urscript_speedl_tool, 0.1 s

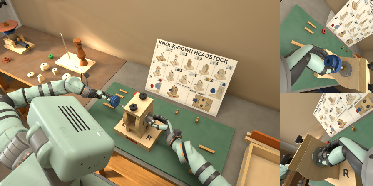R 25 761 535, -92 -6 39, 35 34 88, 21, tips 13 23 104, 20 56 105, 5 57 105. L -158 761 654, 83 4 -55, -33 -76 -55, 29, tips 13 -18 104, 20 -60 105, 5 -59 105. Base. Camera 908, -2 74 68, 100 3 0

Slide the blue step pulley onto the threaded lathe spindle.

speedl(in_tool([0.000, 0.000, 0.000, 0.00, 0.00, 0.00]), a=5) # right
rq_move(234) # right
set_thumb([0.001, 0.003, -0.009]) # right
set_index([0.000, 0.000, 0.000]) # right
set_middle([0.001, -0.017, -0.004]) # right
speedl(in_tool([0.000, 0.000, 0.000, 0.00, 0.00, 0.00]), a=5) # left
rq_move(209) # left
set_thumb([0.000, 0.000, 0.000]) # left
set_index([0.000, 0.000, 0.000]) # left
set_middle([0.000, 0.000, 0.000]) # left
set_base([0.000, 0.000, 0.00])
